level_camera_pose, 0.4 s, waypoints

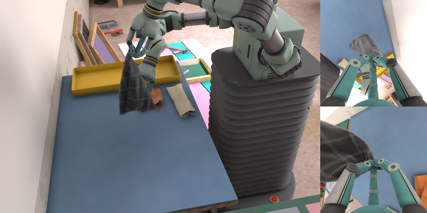R -142 807 1075, -38 67 -64, 17 73 67, 0, tips 0 -7 147, 7 1 146, -9 5 147. L -116 540 978, -44 90 0, -87 -42 -27, 0, tips 0 4 148, 2 -6 147, -9 -8 148. Base. Camera 961, -3 62 78, 100 5 0
R464702519462567436517573567000t500500500i500500500m500500500 L471635495456590500413458473000t500500500i500500500m500500500 B500500500

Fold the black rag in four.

R465702519462567436517573567003t500511493i486495491m518490489 L471635495456590500413458473017t500481489i482515485m522515485
